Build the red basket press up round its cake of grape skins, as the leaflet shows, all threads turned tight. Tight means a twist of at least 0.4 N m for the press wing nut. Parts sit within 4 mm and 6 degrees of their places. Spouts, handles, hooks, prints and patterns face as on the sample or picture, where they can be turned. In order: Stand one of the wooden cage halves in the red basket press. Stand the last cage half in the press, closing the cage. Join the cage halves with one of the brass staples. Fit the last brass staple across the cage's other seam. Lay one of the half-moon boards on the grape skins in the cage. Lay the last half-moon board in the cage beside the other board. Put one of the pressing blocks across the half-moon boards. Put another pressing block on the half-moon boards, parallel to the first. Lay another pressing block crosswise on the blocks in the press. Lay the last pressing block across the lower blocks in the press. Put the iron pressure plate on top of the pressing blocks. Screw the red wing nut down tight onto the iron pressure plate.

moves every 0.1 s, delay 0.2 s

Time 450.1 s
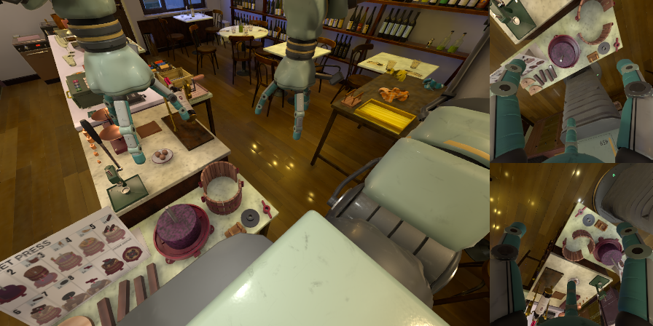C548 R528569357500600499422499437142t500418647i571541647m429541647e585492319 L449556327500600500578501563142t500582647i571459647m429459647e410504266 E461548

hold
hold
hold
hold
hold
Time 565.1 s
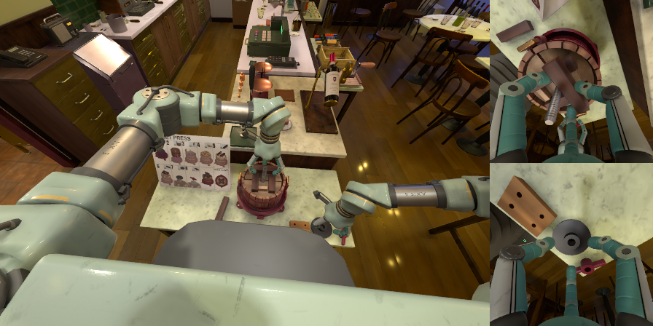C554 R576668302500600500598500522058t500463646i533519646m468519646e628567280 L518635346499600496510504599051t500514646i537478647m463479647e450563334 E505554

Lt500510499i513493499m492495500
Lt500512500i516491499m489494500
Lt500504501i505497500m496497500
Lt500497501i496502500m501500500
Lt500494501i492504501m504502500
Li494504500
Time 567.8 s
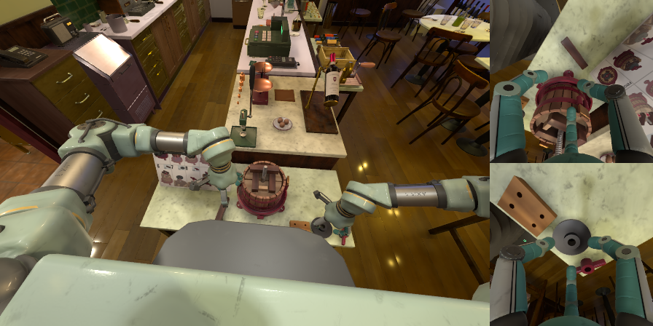C554 R576668302500600500598500522058t500463646i533519646m468519646e629567280 L480643322500600500407500537062t500519647i543476647m457475647e409583320 E505554

L497550498
L499536499500500500500
L500520499
hold
hold
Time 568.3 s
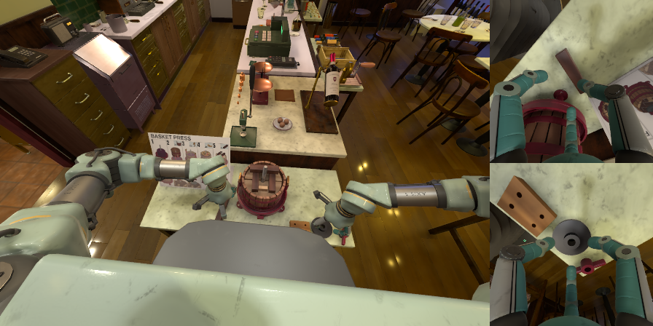C554 R576668302500600500598500522058t500463646i533519646m468519646e629567280 L477665322500600500404500529062t500519647i543476647m457475647e408595314 E505554

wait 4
L500499499
hold
hold
L500501499t500516500i488507500m512507500
L500502500
L500504500
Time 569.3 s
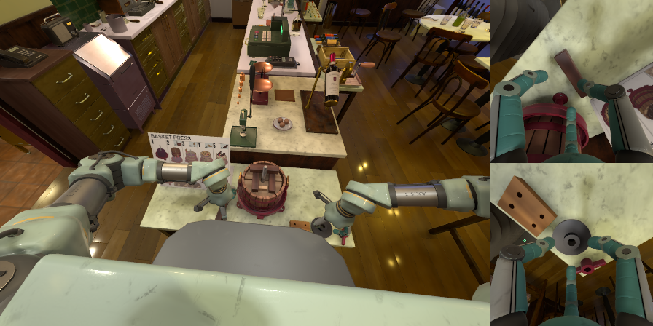C554 R576668302500600500598500522058t500463646i533519646m468519646e629567280 L477666322500600500404500529062t500522647i541477647m459476647e408595313 E505554

L500505500
L500505500i498501500
L500506500
L500512500
L501519500
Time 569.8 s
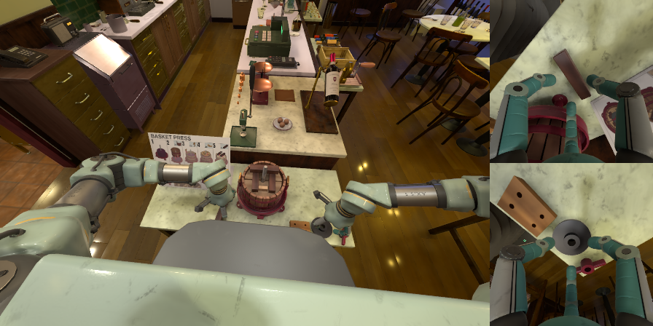C554 R576668302500600500598500522058t500463646i533519646m468519646e629567280 L477669322500600500404500529055t500535647i531482647m469482647e409596313 E505554

L501521499
L500518499
hold
hold
hold
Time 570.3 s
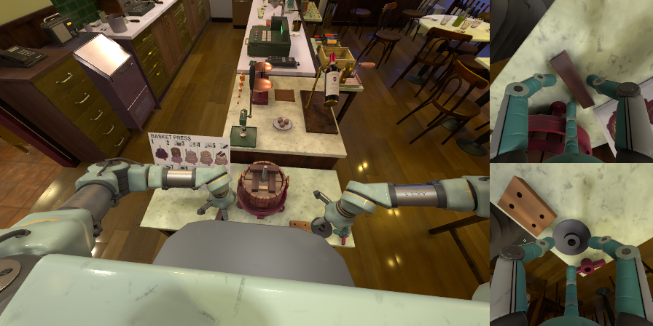C554 R576668302500600500598500522058t500463646i533519646m468519646e629567280 L478676322500600500404500529055t500535647i531483647m469482647e410600311 E505554

hold
Lt500490500i491505500m508505499
Lt500489500i489506500m512507500
Lt500491500i489506500m511507500
Lt500496500m507504500
Lt500496499i495503499m504502499
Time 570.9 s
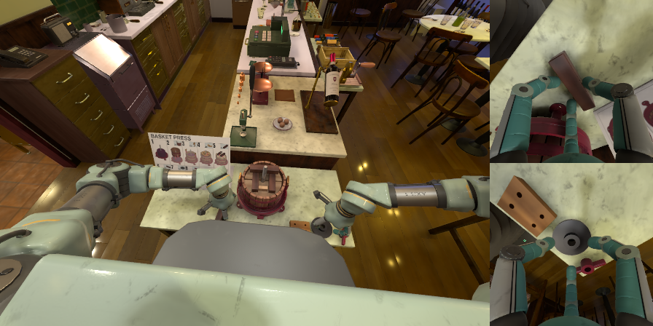C554 R576668302500600500598500522058t500463646i533519646m468519646e629567280 L478676322500600500404500529034t500526647i521488647m479488647e410601311 E505554

Lt500495499i494504499m506503498
Lt500494498i492505498m508505497
Lt500493498i491506498m509506497
Lt500493497i491507497m509507496
Li492507496m508507496
Lt500492496i493507494
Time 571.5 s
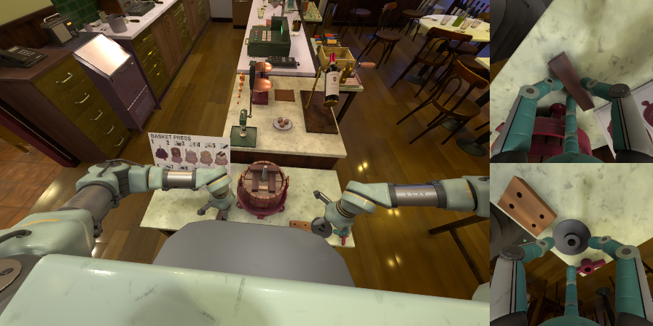C554 R576668302500600500598500522058t500463646i533519646m468519646e629567280 L478676322500600500404500529028t500525647i518489648m483489647e410601311 E505554

hold
hold
hold
L500491499500501500500
L501481497500502500500
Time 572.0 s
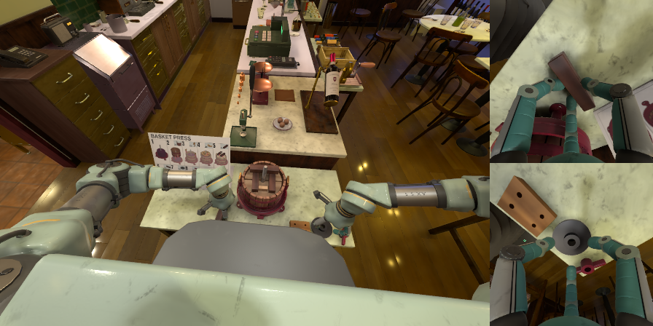C554 R576668302500600500598500522058t500463646i533519646m468519646e629567280 L478676322500600500404500529028t500526646i517490646m483490646e410601311 E505554

L504466491500508500500e501480515
L509455482500515500500
L516452470500527500500
L523454459500536500500
L526460453500543501500
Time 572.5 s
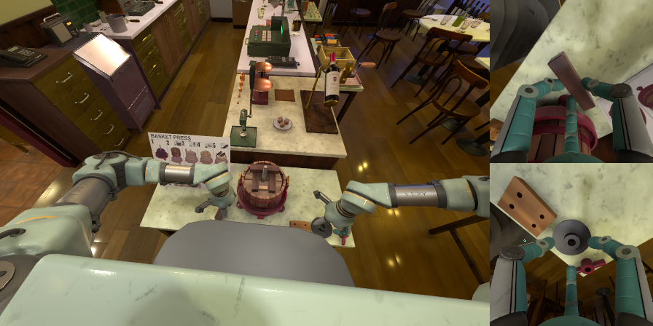C554 R576667302500600500598500522058t500463646i533519646m468519646e629567280 L480664318500600500410500543028t500526646i517490646m483490646e411593316 E505554

L527465453500547501500
L525469460500548500500
L523471469499549500500
L520471480499549500500
L517471488500549500500
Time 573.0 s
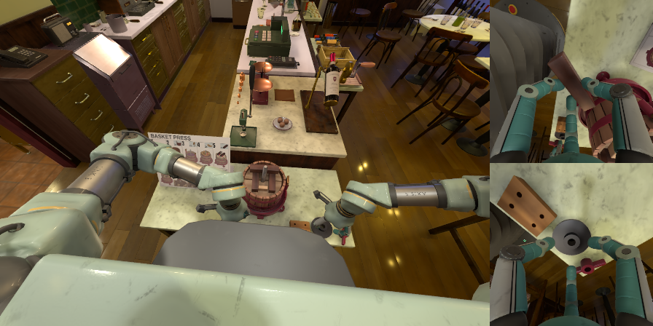C554 R576667302500600500598500522058t500463646i533519646m468519646e629567280 L491649300500600500459500591028t500526646i517490646m483490646e426584326 E505554

L515471497500549500500
L513471503500549500500
L512471509500549500500e516454513
L511471513499549500500e512451511
L510471516499549500500e509453508
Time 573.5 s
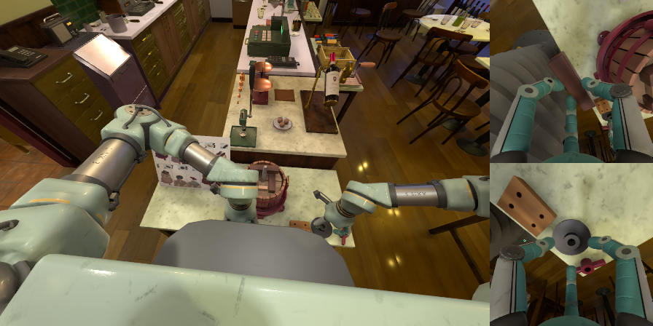C554 R576667302500600500598500522058t500463646i533519646m468519646e629567280 L497639300500600500519500598028t500526646i517490646m483490646e437569332 E505554

L510471517499549500500e506455506
L510471518500548499500e507457503
L510470518500549499500
L509470518500549499500
L509470517500549500500
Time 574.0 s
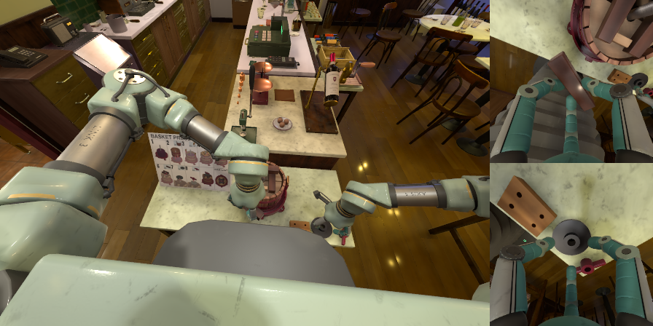C554 R576668302500600500598500522058t500463646i533519646m468519646e629567280 L502628307500600500577500564028t500526646i517490646m483490646e440550335 E505554

L509471518500549500500
L509471517500549500500
L510471518500549499500
L509471518500549499500
L510471518500549499500
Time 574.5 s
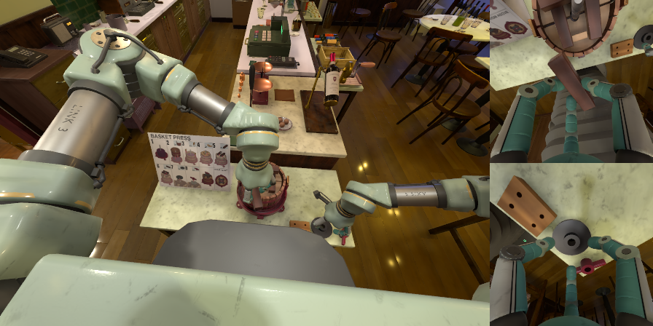C554 R576667302500600500598500522058t500463646i533519646m468519646e629567280 L506616314499600499600501502028t500526646i517490646m483490646e442535334 E505554

L509471518500550499500
L510470517500550499500
L509470517500550500500
L509470518500549500500
L509471518500549500500
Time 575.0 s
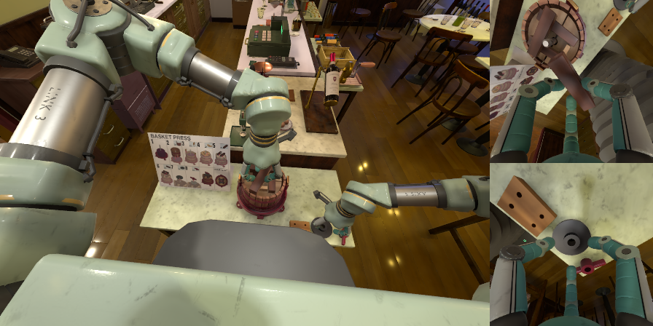C554 R576667302500600500598500522058t500463646i533519646m468519646e629567280 L510605321500600499578500438028t500526646i517490646m483490646e444523331 E505554

L509472518500549499500
L509475517500550499500
L509488517500549499500
L509506516500546500500
L506531512500535500500
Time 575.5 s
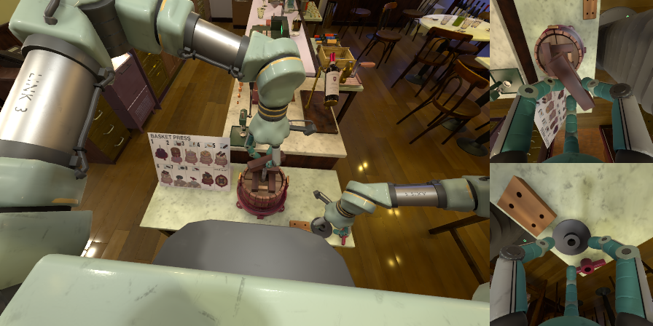C554 R576667302500600500598500522058t500463646i533519646m468519646e629567280 L515595330500600499515499401028t500526646i517490646m483490646e447516329 E505554

L503551508500522500500
L500564503500511500500
L499568500
L499563499
L499555498501500499500
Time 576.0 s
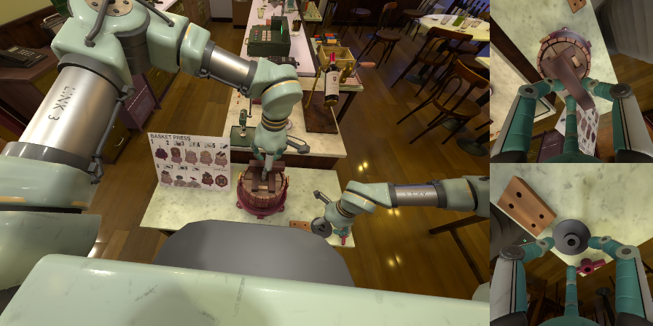C554 R576668302500600500598500522058t500463646i533519646m468519646e628567280 L516614333499600499489499401028t500526646i517490646m483490646e451528332 E505554

L499541498
L499528498
L499515499
hold
hold
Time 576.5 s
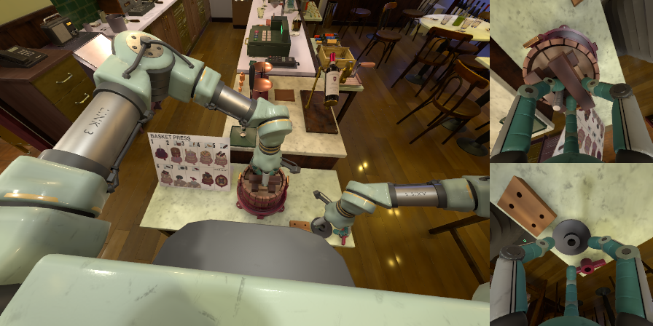C554 R576667302500600500598500522058t500463646i533519646m468519646e629567280 L516631332500600499489499401028t500526646i517490646m483490646e453540334 E505554

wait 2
L499501501500501502500
L499504502500501503500
L499506503
L500507502
L500506502
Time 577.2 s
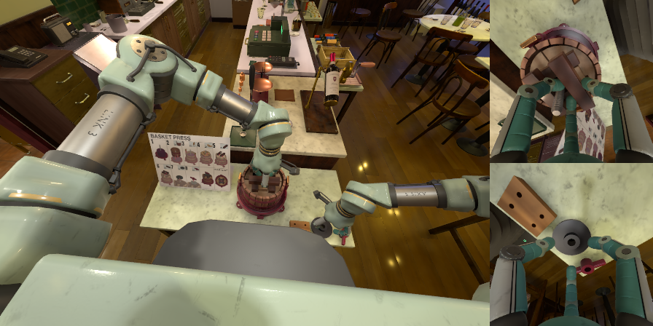C554 R576667302500600500598500522058t500463646i533519646m468519646e629567280 L516633333498600500488499401028t500526646i517490646m483490646e455541334 E505554

L499504501
hold
hold
hold
hold
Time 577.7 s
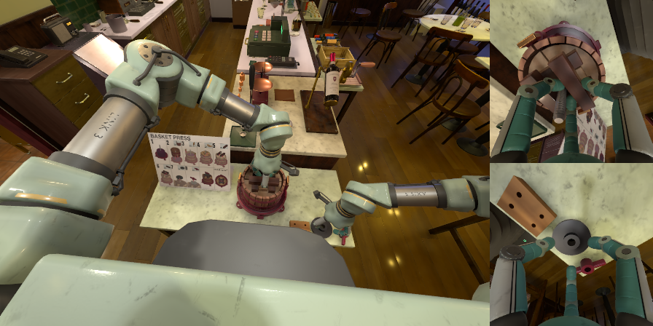C554 R576667302500600500598500522058t500463646i533519646m468519646e628567280 L516635334497600500488499401028t500526646i517490646m483490646e456542334 E505554

hold
L498500499
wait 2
Lt500510500i508495500m490494500
Lt500515499i510494499m491495498
Lt500518499
Lt500505500i505497500m495497500
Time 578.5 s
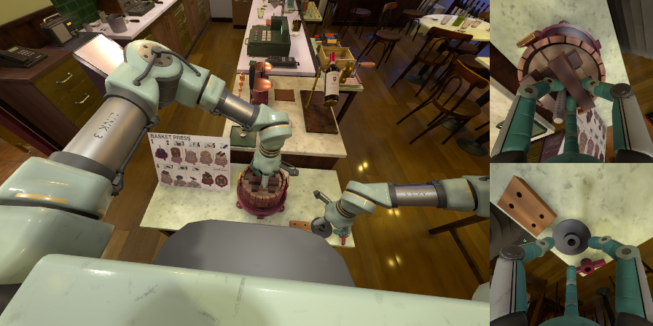C554 R576667302500600500598500522058t500463646i533519646m468519646e628567280 L516635334497600499488499401034t500530646i520488645m481489646e455542334 E505554

Lt500495501i499501502m500500502
Lt500491501i497502502
Lm503502501
Lt500497500
hold
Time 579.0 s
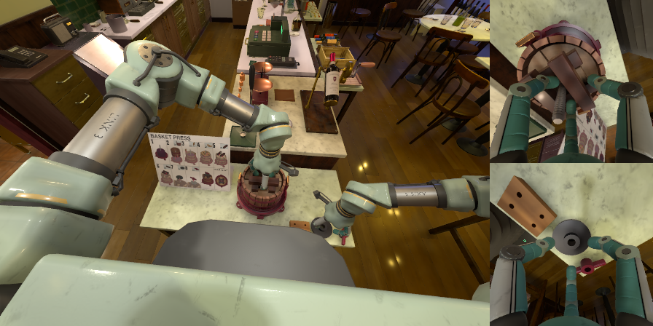C554 R576667302500600500598500522058t500463646i533519646m468519646e628567280 L516635334497600499488499401045t500534646i525486647m475486646e455542334 E505554

Lt500499500
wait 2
R499504499t500504500i496498500m504498500 L499489498
R499510499 L499477498
R499518499t500504500i496498500m504498500 L499459499
R498523499t500504500i496498500m504498500 L496445500
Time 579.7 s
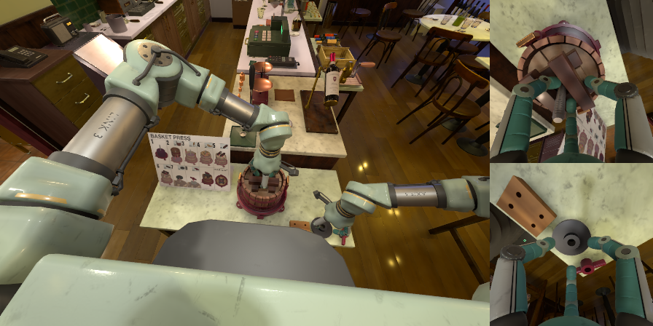C554 R576669302500600500598500522053t500465646i530517646m470517646e628568280 L516633334497600500488499401041t500532646i523486647m477487646e455541334 E505554

R499522499t500504500i496498500m504498500 L486438501500499500500
R499517499t500504500i496498500m504498500 L473440502500497500500
R499510499t500504500i496498500m503498500 L454458505500495500500
Rt500504500i496498500m503498500 L440479508500494500500
Rt500504500i496498500m503498500 L431500509500493500500
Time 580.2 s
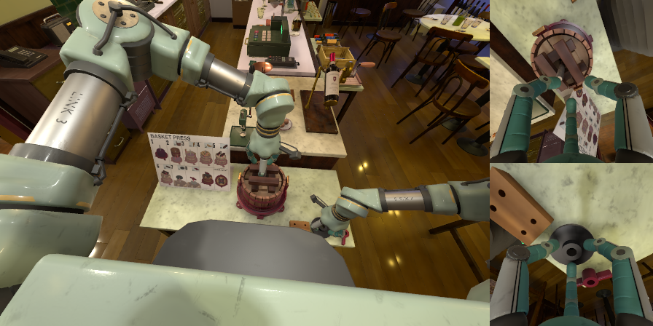C554 R576677302500600500598500522041t500471646i525515646m475515646e626573282 L509612335497600500491500400041t500532646i523486647m477487646e445525332 E505554

Rt500504500i496498500m503498500 L428511510500493499500
Rt500504500i497497500m503498500 L427517510500493499500
Rt500504500i497497500m503498500 L428519510500493499500
Rt500504500i497497500m503498500 L428519510500493500500
Rt500504500i501500500m503498500 L428519509500493500500
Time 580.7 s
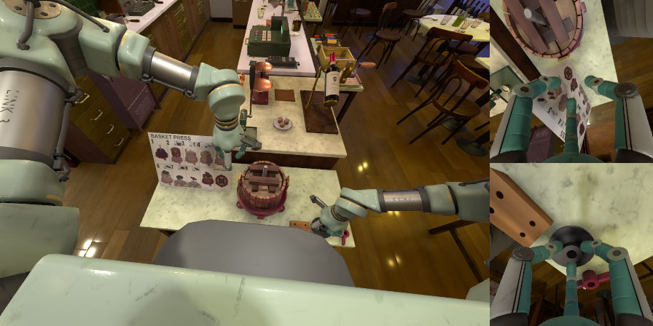C554 R576677302500600500598500522031t500477646i521512646m479512646e626573281 L482615340499600500500500400041t500532646i523486647m477487646e419526328 E505554

Rt500501500i499499500m500499500 L427519509500493500500
Rt500512494i484491492m515491492 L428519509500493500500
Rt500523487i470482480m528483481 L430518510500493499500e448519472
Rt500530481i463478470m536479471 L435517509501493499500e453524472
Rt500529482i465478472m535479473 L446515507501494500500
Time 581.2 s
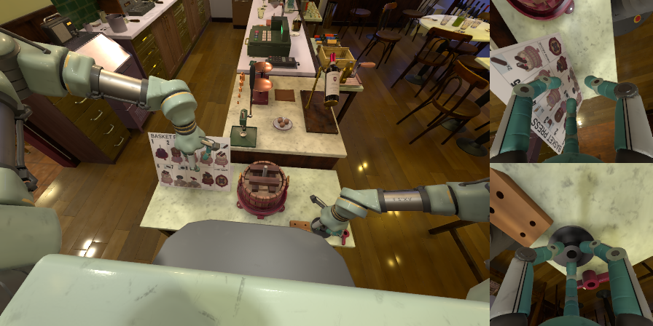C554 R576677302500600500598500522025t500480645i518512645m482511645e627573281 L450624345500600499511499401041t500532646i523486647m477487646e396532319 E505554

Rm534479473 L460512504
L477507502500498501500
hold
hold
hold
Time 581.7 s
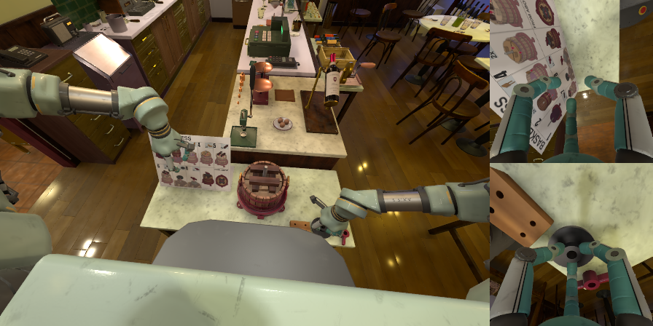C554 R576677302500600500598500522025t500481645i518512645m483511645e627573281 L438628346500600500515500401041t500532646i523486647m477487646e385537311 E505554

L500499499
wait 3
R499499500 L501498499
hold
hold
R499490500 L501499499t500504500i508496500m492495500
R500479500
R499460500
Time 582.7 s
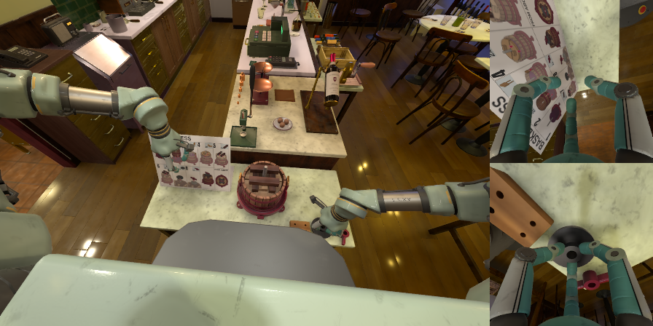C554 R576677302500600500598500522025t500481645i518512645m483511645e626573282 L437628346500600500516500401041t500532646i524486647m477487646e385537312 E505554

R498445500 Li503498500
R493432503500501500500
R486428507500502500500 Lm499500500
R475429514500504500500e495461517
R466435519500505500500
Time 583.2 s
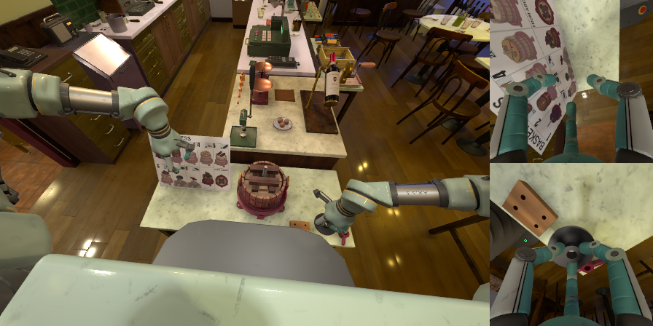C554 R575660303500600500598500521025t500481645i518512645m483511645e630562280 L438628346499600500516500401056t500536646i531482647m469482646e385537312 E505554

R457443524500506500500
R451449528500507500500
R448454529500508500500i466477472m533478473
R446455531500509500500
R446456531500509500500
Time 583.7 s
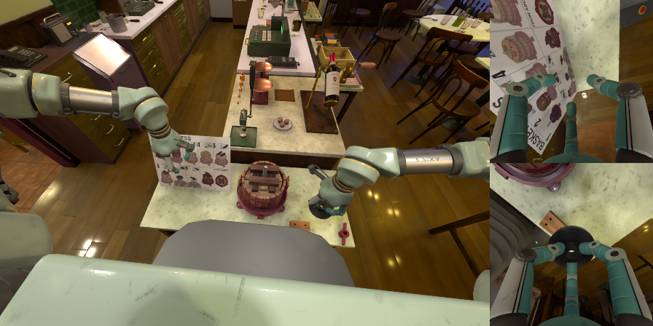C554 R560637312499600500599501514024t500481645i518512645m483511645e621550294 L438628346499600499516500401056t500536646i531482647m469482646e385537311 E505554

R445456531500508500500
R446456531500508500500
R446456530500508500500
R445458531501508500500
R445463531501508500500
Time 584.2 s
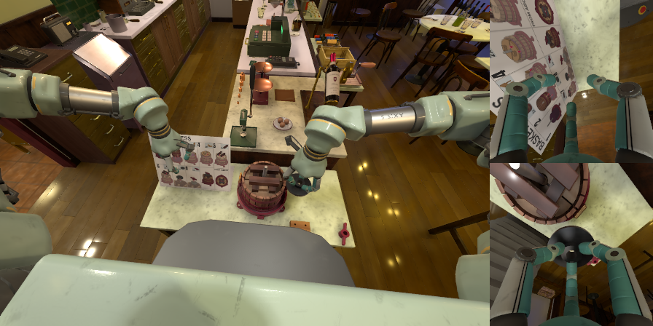C554 R539620325500600500600500502024t500480645i518511645m482511645e603542309 L438628346500600500516500401056t500536646i531482647m469482646e385537311 E505554

R451481528501507500500
R461501522500506500500
R476515513500504501500
R488517506 L501498499
R497512502501501501500
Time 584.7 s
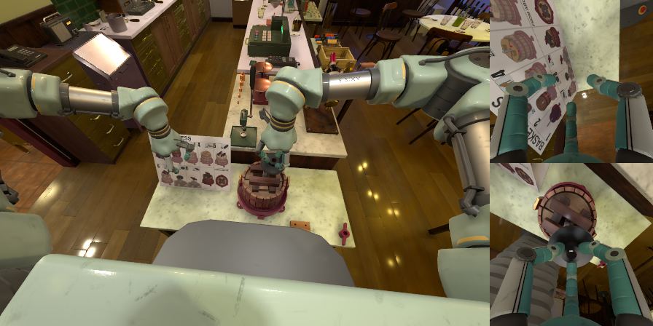C554 R519612337500600499600500492024t500480645i518511645m482511645e585540318 L438628346500600500516500401056t500536646i531482647m469482646e386537311 E505554

hold
hold
hold
hold
hold
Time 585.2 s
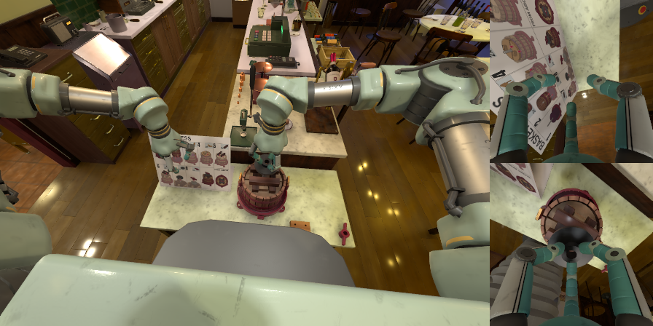C554 R517617338500600500600500490024t500480645i518511645m482511645e584542318 L438628346500600500516500401056t500536646i531482647m469482646e385537311 E505554

R501497498
R502496498 L502498498
hold
hold
hold
Ri467476472m532477473
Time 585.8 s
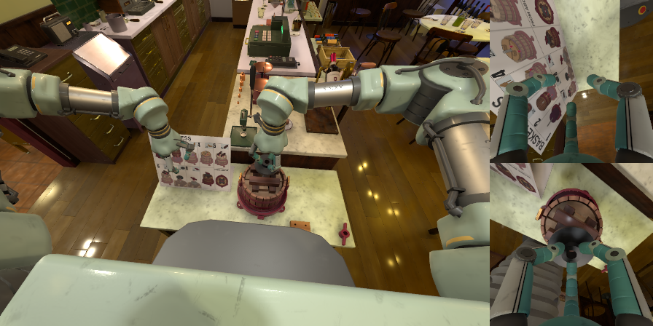C554 R517617338500600500600500490025t500480645i518511645m482511645e584542318 L438628346500600500516500401056t500536646i531482647m469482646e386537311 E505554

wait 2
R501500498
R501503498
R501505498
R500506499
R500508499
R500510499
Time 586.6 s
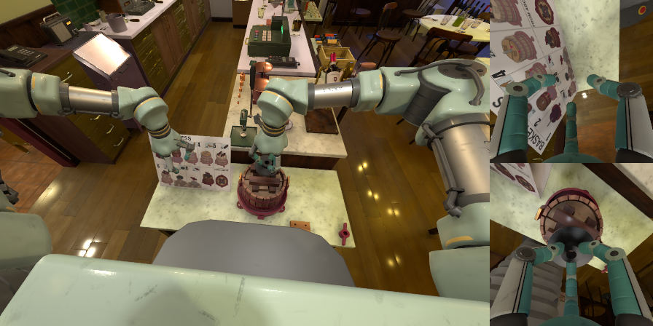C554 R518619338500600500600500490025t500480645i518511645m482510645e584543318 L438628346500600500516500401056t500536646i531482647m469482646e386537311 E505554

R501512499
R501514499
R501515499501500500500
R501515498
R501513498
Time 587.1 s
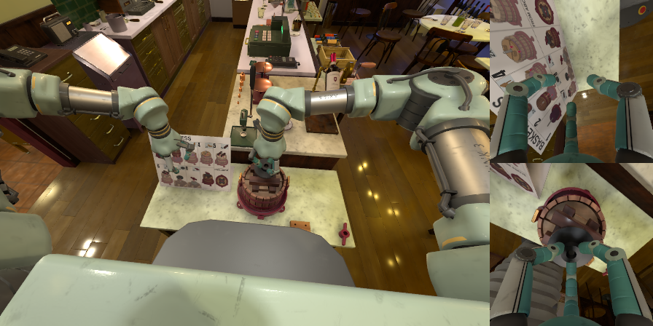C554 R517624338500600500600500490025t500480645i518511645m482510645e583547319 L438628346500600500516500401056t500536646i531482647m469482646e386537311 E505554

R501510498
R501506499
R501503499
hold
hold
